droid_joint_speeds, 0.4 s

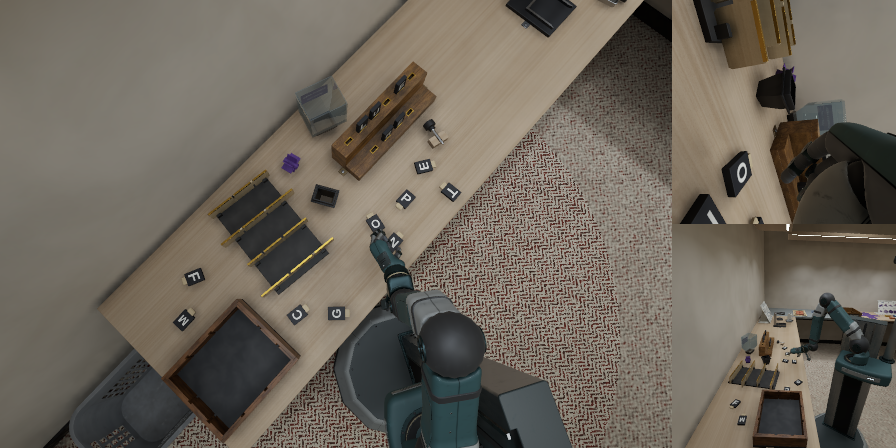R joints 97 40 137 -55 -46, -16 -478 84, -49 -39 -78, 46 -87 15, 40, tips 15 9 124, 15 84 125, 6 43 74. Torso joints 672. Base. Camera 179 -360 1221, -5 -18 -98, -96 28 0

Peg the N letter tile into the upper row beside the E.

[0.01, 0.11, -0.08, 0.18, -0.31, 0.59, 0.000, 0.000, 0.000, 0.000, 0.000, 0.000, 0.000, 0.000, 0.000, 0.000, 0.000, 0.000, 0.000]
